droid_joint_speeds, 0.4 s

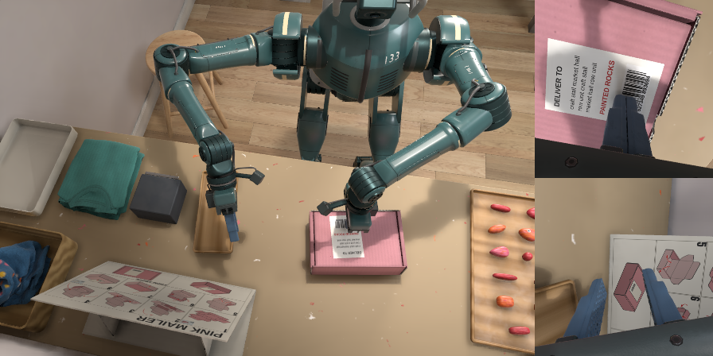R joints 119 65 -112 103 -96 50 -64, 579 -302 154, 68 19 -71, 68 20 70, 40. L joints 118 4 -117 72 -56 73 -26, 516 -19 97, 6 -6 -100, -99 -11 -5, 0. Torso joints 246. Base. Camera 892 -121 1114, -43 -11 -90, -10 99 -7

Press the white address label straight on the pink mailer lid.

[0.09, -0.02, -0.10, -0.01, 0.04, -0.03, 0.00, 0.64, 0.47, 0.43, 0.04, 0.87, 0.13, -0.06, 0.32, 0.64, -0.004, 0.000, 0.000, 0.000]
